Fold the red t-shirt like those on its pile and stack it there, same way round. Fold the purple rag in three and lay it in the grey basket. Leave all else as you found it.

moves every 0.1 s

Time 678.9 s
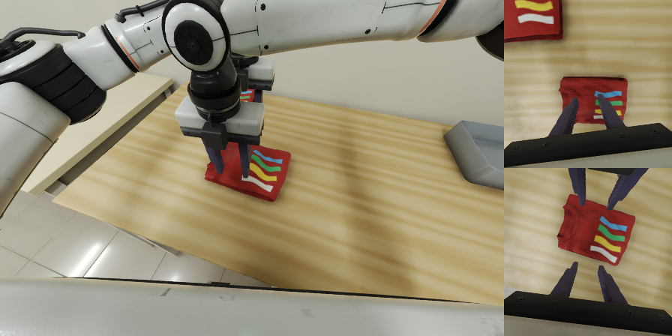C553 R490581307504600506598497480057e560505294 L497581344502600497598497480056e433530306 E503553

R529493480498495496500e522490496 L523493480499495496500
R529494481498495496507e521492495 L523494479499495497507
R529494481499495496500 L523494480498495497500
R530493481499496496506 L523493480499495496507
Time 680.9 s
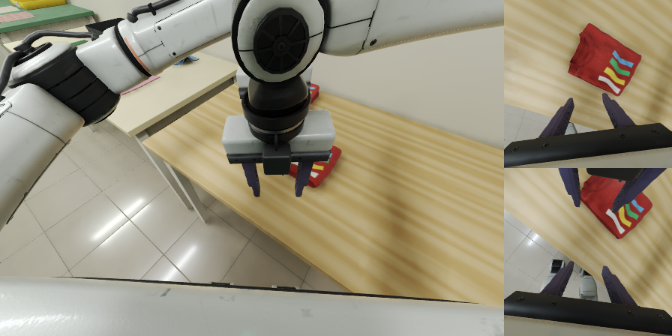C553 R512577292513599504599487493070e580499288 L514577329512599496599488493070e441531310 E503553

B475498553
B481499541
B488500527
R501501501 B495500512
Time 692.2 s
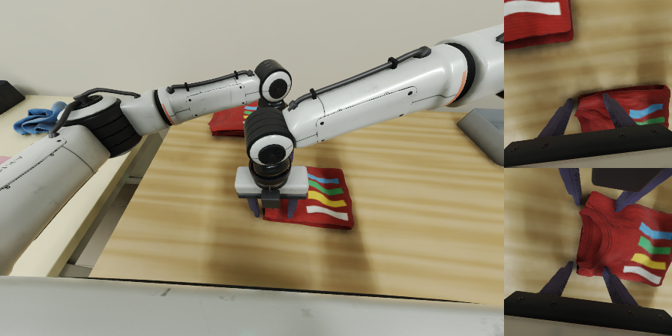C553 R513608293513599500599487491073e575515296 L517608330512599497599488491073e439547306 E503553

R503501500500500499488 L503501500500500499488
R504501499500500498500 L504501500500500498500
R505501499500500498480 L505501500500500498484
R505501500500500498500 L504500500500500498500e498498500
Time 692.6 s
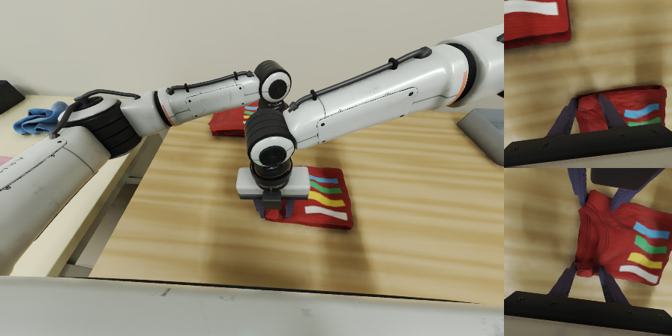C553 R515608293514599500599486491053e575515296 L518608330514599497599486491053e438548306 E503553

R505500500500500497490 L504500500499500498490
R505500500500500497490 L504500500499500498490
R504500500499500498497 L504500500500500498496
R504500500499500497500 L504500499500500497500
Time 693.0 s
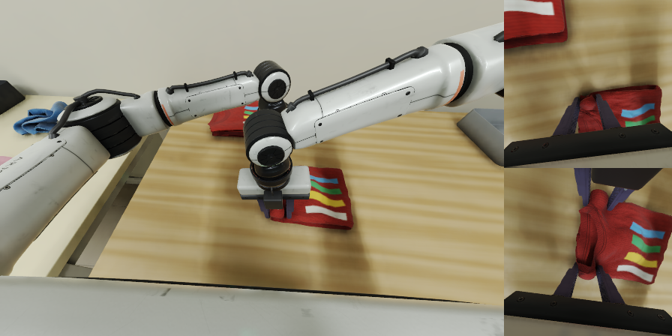C553 R517608293518598500598482491043e575515296 L520608330517598497598483491039e438547306 E503553

R504500500500500497490 L504501500500500497493
R504501500500500497500 L503501500500500497500
R503501500500500497500 L503500500500500497500
R502500499 L502500500
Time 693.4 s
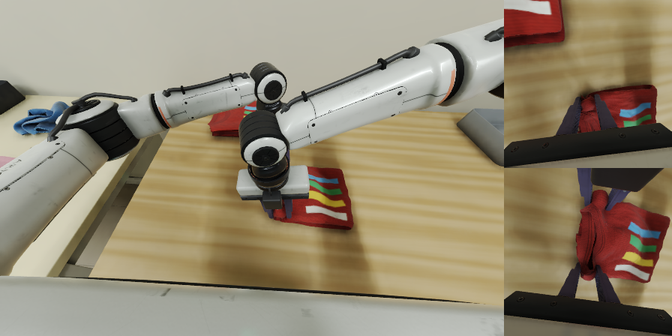C553 R518608293523597500597478491033e573515296 L521608329522598497597478491033e437549306 E503553

hold
R501501500500500499500
hold
hold
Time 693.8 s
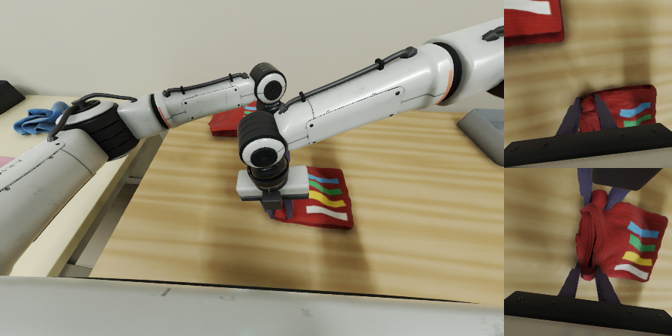C553 R518608293524597500597476491033e572514296 L521608329522598497597478491033e437549306 E503553

R501501500500500499494 L502500500500500498494
R503501500500500498490 L503500500499500496490
R504500500 L503500500
R505500500499500498490 L504500500500500499490
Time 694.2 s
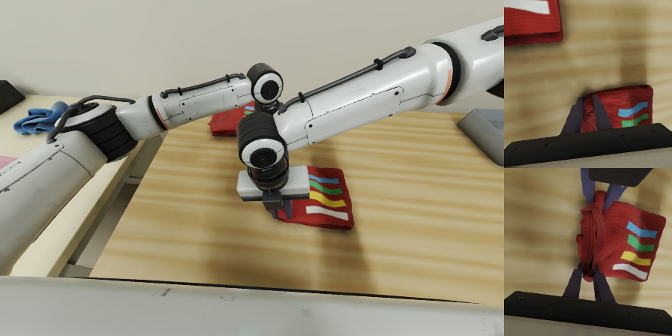C553 R519608293525597500596475491023e572514296 L523608329525597496596474491023e436550305 E503553

R504500500500500499492 L504500499500500500493
R502500500 L503500499
hold
R501500500
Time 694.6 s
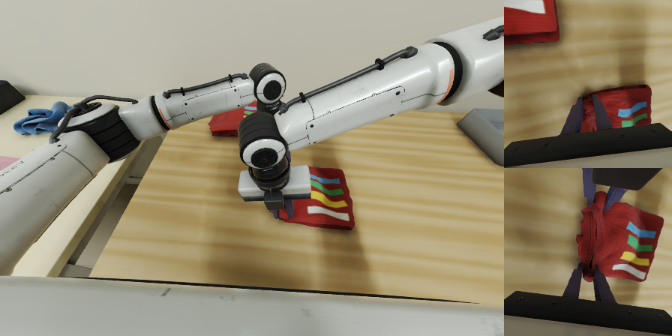C553 R520607293526597500596474491024e572514296 L524608329525597496596474491023e437550305 E503553

L500500501501500500490
R500500500499500500492 L500500501501500500492
R500500500499500500492 L499501500500500500493
R499501500500500501495 L499502500500500500495
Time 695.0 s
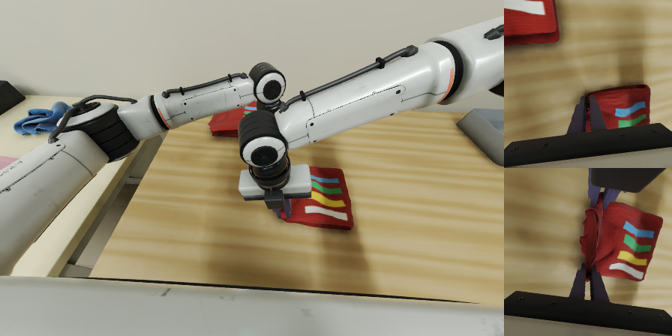C553 R520607293526596499596474491008e572514296 L524607329526597496596474491008e436550305 E503553

R499502500500500501495
hold
hold
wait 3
R499496499500500501500 L499497501500499501500
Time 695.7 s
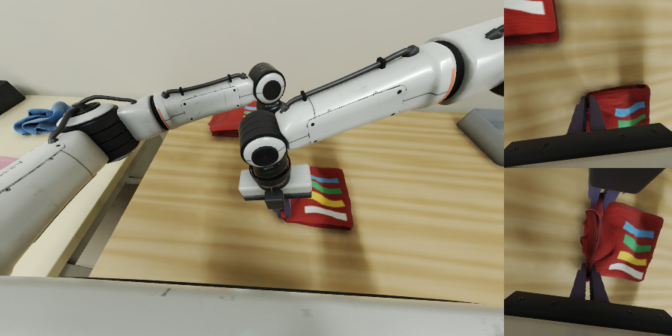C553 R520607293526597499596474491008e572514296 L524607329526596496596474491008e436550305 E503553

R499491499500500502500 L499492501500499502500
R500489500500500503500 L499489501500500503500
R500488500500500503500 L500487501500500503500
R500487499500500502500 L501487500500500502500
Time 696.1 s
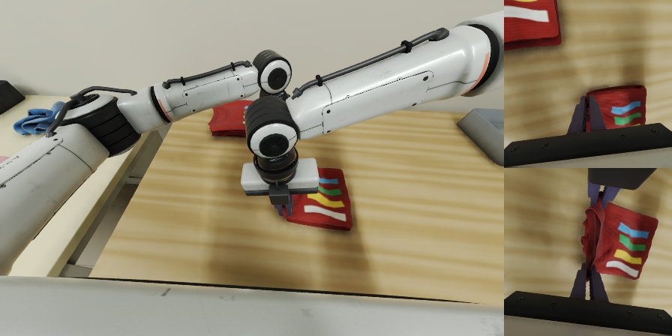C553 R520602293522598500597478491008e576512294 L523602329522597496597478492008e438547306 E503553

R500487499500500502500 L500487500500500502500
R500488500500500502500 L500487500500500502500
R500488500500500502500 L500488500500500503500
R500488499500500502500 L500488500501500503500
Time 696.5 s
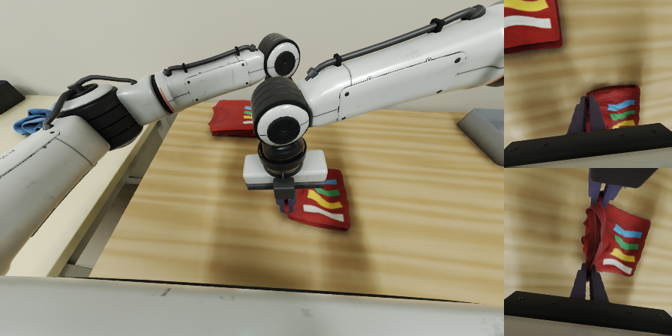C553 R520596292519598500598481491008e579509293 L523596329519598497598481492008e441543306 E503553

R500488500500500502500 L500489500
R500493500 L500493501500500501500
R500498500
L500500500
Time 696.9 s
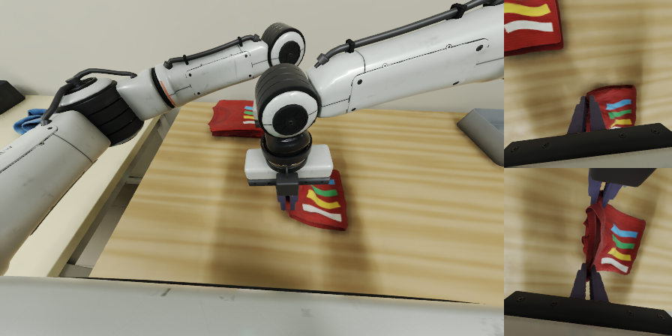C553 R520594292518598500598482491008e581508292 L523594329517598497598482492008e442541306 E503553

hold
hold
hold
R501493500501500501500e504493496 L501493500501500501500
R502485500501500502500e509490493 L502485500501500502500
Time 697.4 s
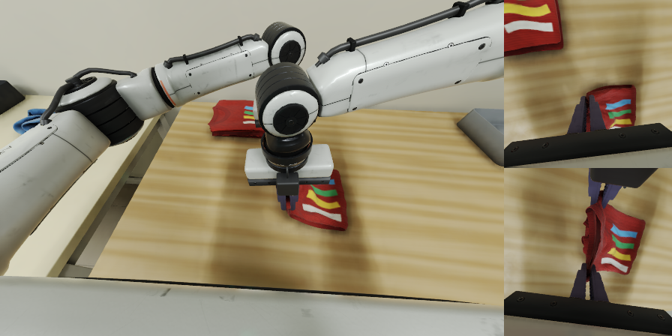C553 R520593292517598500598483491008e581507291 L524593329517599497598483492008e443540306 E503553

R503482499501500503500e511491492 L503482500502500503500
R503483499501500502500 L503483500
R503484500501500502500 L503483500502500502500
R502484500501500502500 L502483500502500502500
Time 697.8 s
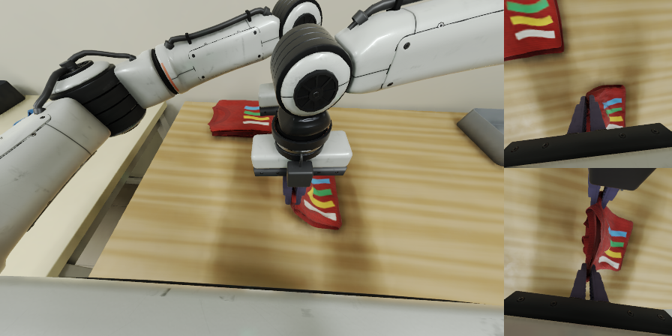C553 R522585292514599502599487491008e586503288 L525585329514599500599486491008e446535306 E503553

R503484500501500502500 L503484500502500503500
R502484500501500502500 L502484500
R502485500501500502500 L502484500501500502500
R502485499501500502500 L502484500502500502500e507485498
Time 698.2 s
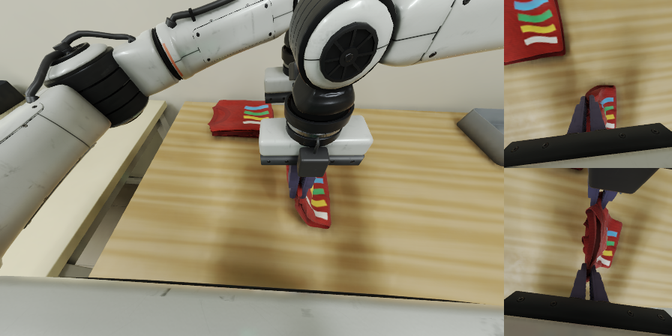C553 R522579292511599504599490491008e590501285 L526579329511599502599489491008e450530306 E503553

R502484500501499502500 L503484500502500502500
R502484500501499502500 L502484500502500502500
R502484500502499502500 L502484500502500502500
R502483500502499502500 L502484500503500502500
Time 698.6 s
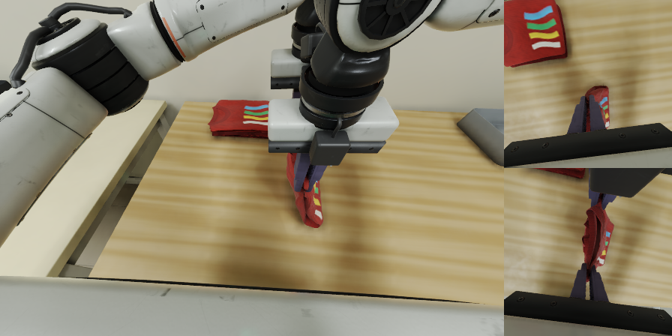C553 R524571292507600506599493492008e593499282 L527571329507600505599493491008e453524305 E503553

R502483500502499502500 L502483500503501502500
R502483500502499502500 L502483500503501502500
R502484500502499502500 L502484500503500502500
R502485500502499502500 L502485500e503483495
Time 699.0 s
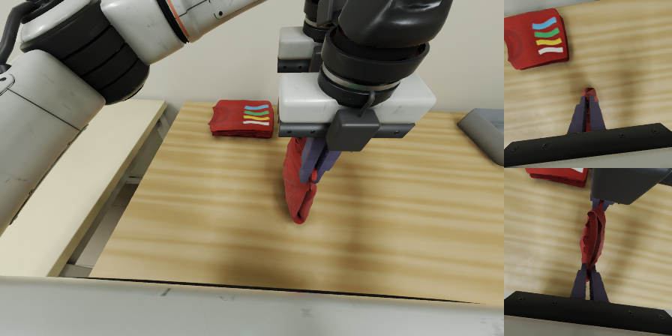C553 R524563292504599510600496494008e596497279 L528563329505599509599496490008e456519303 E503553

R501486500502499502500 L501486501502500502500e503481494
R501488500502498501500 L501488501503501502500e504485495
R501490500502498501500 L501490500503501502500
R500492500502499502500 L500492500
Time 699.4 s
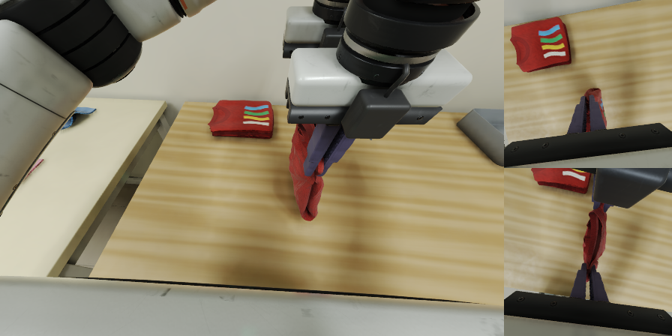C553 R525558292502599513600499496008e598495276 L528558329502599513599499489008e458513301 E503553

R500494500 L500494501501500501500
R500496500 L500497501
L500499500
hold
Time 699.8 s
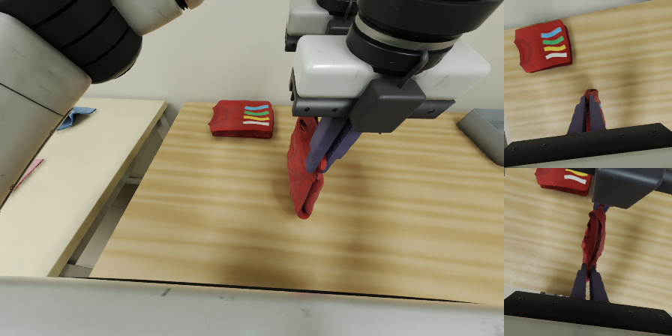C553 R525556292501599514600500496008e599495275 L528556329501599514599500489008e458512300 E503553

hold
hold
hold
hold
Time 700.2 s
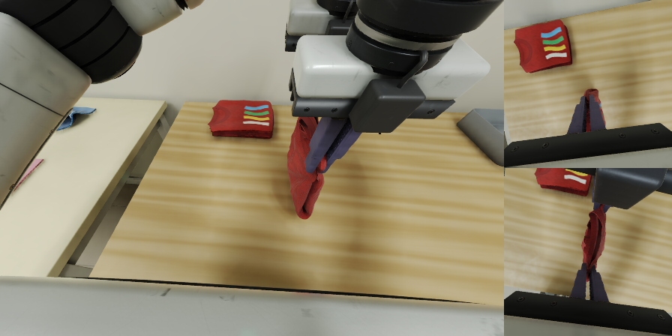C553 R525556292501599514600500496008e599495275 L528556329501599514599500489008e458511300 E503553

hold
hold
hold
hold
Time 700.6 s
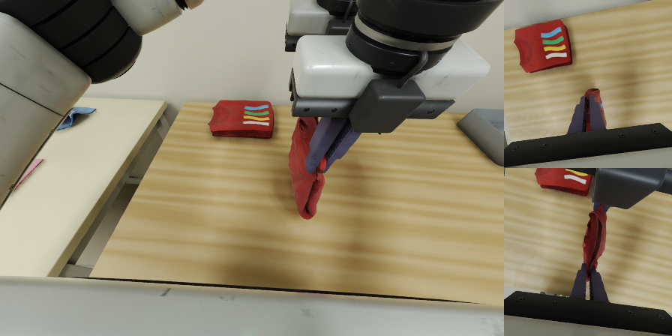C553 R525556292501599514600500496008e599495275 L528556329501599514599500489008e458512300 E503553

hold
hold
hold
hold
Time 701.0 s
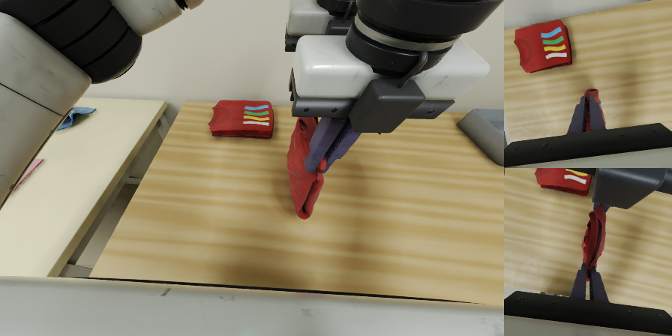C553 R525556292501599514600500496008e599495275 L528556329501599514599500489008e458512300 E503553

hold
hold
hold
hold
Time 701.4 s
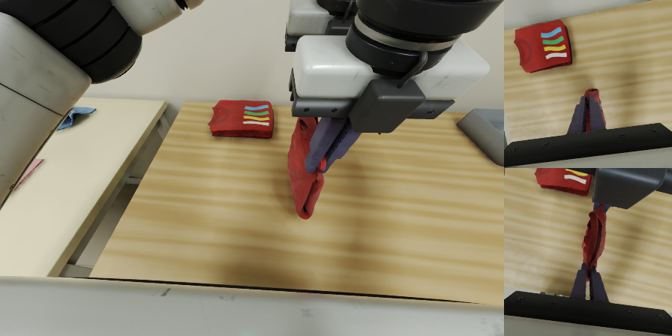C553 R525556292501599514600500496008e599495275 L528556329501599514599500489008e458512300 E503553

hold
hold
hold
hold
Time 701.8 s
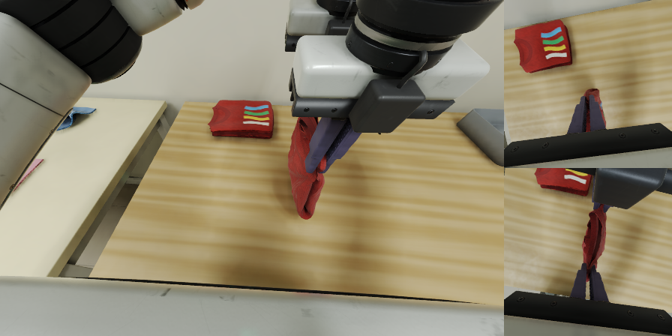C553 R525556292501599514600500496008e599495275 L528556329501599514599500489008e458512300 E503553

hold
R499495501 L499495502502500500500
R498490503501499500500e498494496 L498490503
R498489504502498500500 L497489504502500500500
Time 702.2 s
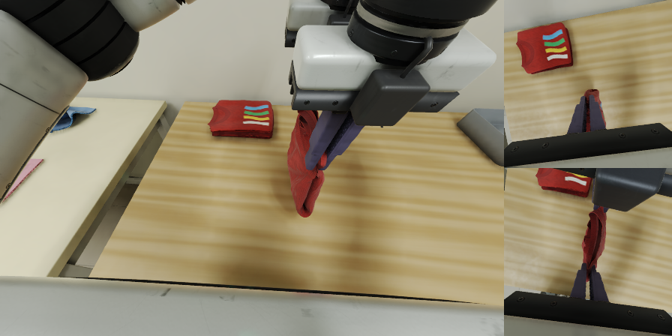C553 R525554293501599514600500497008e598494275 L528554330501599515599500489008e458510300 E503553

R498491506 L498491506503500500500
R497493510502498501500 L498493510504500499500
R496494513504497500500 L497494514506501499500
R496494517505497500500 L496494518506501500500
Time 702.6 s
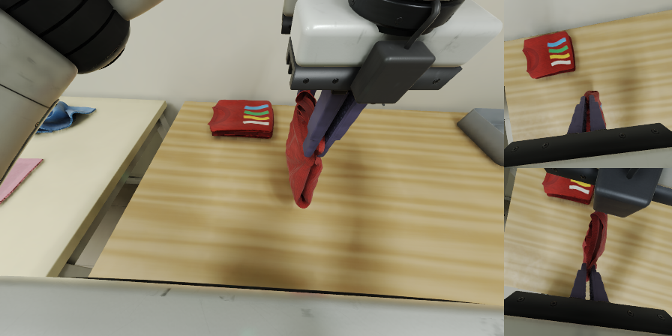C553 R523551297500598518600500500008e597493275 L527551334503598521599500489008e457509300 E503553

R496494521504497500500 L495495521506501500500
R496495525504498501500 L496496524506501499500
R495496527505498501500 L495496527507501499500
R494496528505497500500 L494496529507501499500e497497501
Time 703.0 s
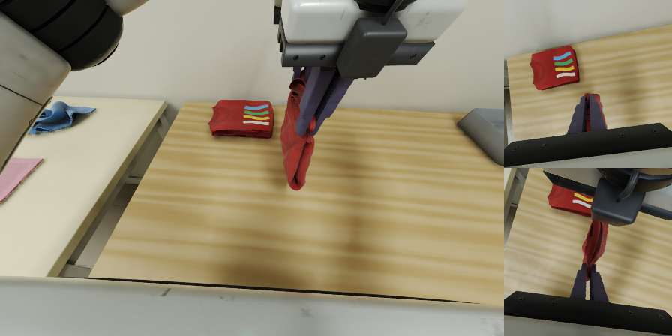C553 R522548307499597524600500503008e595494277 L525548344504595530599500488008e455508300 E503553

R494497528504497500500 L494497530506501499500e497497500
R494498528504497500500 L495497529506501499500
R495498528505497501500 L495498528507501500500
R495498528505497501500e496501504 L495499528507501500500
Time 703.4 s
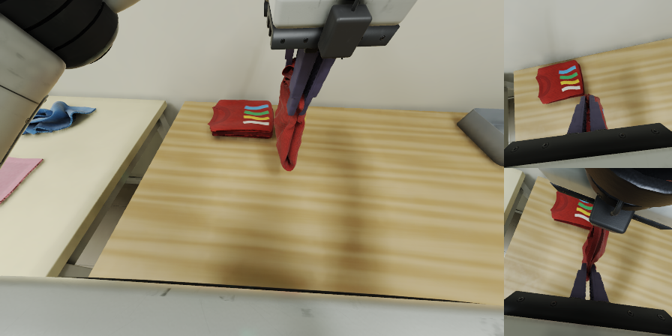C553 R519547320498595530600500508008e592495280 L522547357505592538599500486008e455508300 E503553

R495499527505497501500e495500503 L495500528507502499500
R494499527505496501500 L494500528507502498500
R494500528505496501500 L494499529507502499500
R494499529506497501500 L495499530507502499500
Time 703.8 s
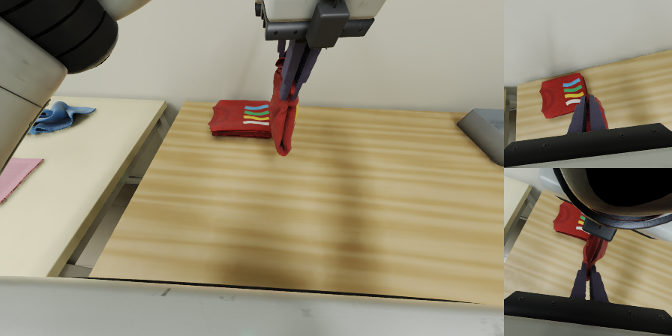C553 R517547332495593536599500513008e590496282 L520547369508588546599500484008e453509301 E503553

R494499529506497501500 L496500529507502499500
R494499528505496501500 L494500529507502499500
R494500527505496501500 L495500529507502499500
R495499526505496501500 L495499528508502499500
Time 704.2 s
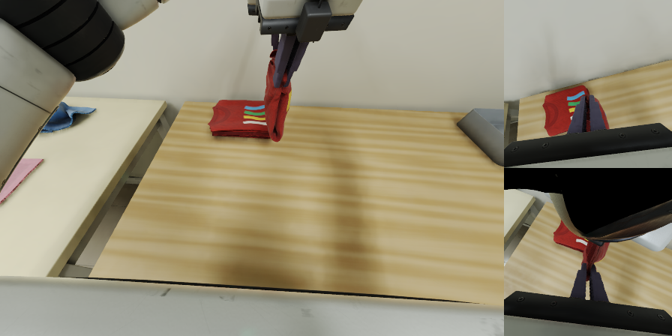C553 R515547345492590542598500517008e587499285 L518547382511583554598500481008e453512302 E503553

R496499525505496501500e495501503 L496500526508502499500
R496499523505497501500e495502503 L496500525507501499500
R496499523504497501500e495504504 L497500525506502499500
R496500523503497501500 L497501525505502499500
